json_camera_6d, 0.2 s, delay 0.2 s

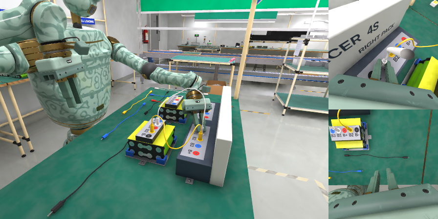R -250 -23 484, 14 91 38, -14 40 -91, 20. L 144 77 675, 13 93 -33, -98 7 -20, 13. Base. Camera 431, 1 -91 -41
{"right": {"position": [-0.250, -0.023, 0.484], "rotation": [0.981, -0.075, -0.179, -0.135, 0.402, -0.906], "gripper": 0.020}, "left": {"position": [0.144, 0.077, 0.675], "rotation": [0.160, -0.351, -0.923, -0.978, 0.069, -0.195], "gripper": 0.013}, "base": [0.000, 0.000, 0.000]}

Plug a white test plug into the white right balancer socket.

{"right": {"position": [-0.251, -0.024, 0.485], "rotation": [0.981, -0.076, -0.180, -0.135, 0.400, -0.906], "gripper": 0.020}, "left": {"position": [0.142, 0.072, 0.677], "rotation": [0.154, -0.350, -0.924, -0.980, 0.065, -0.188], "gripper": 0.023}, "base": [0.000, 0.000, 0.000]}
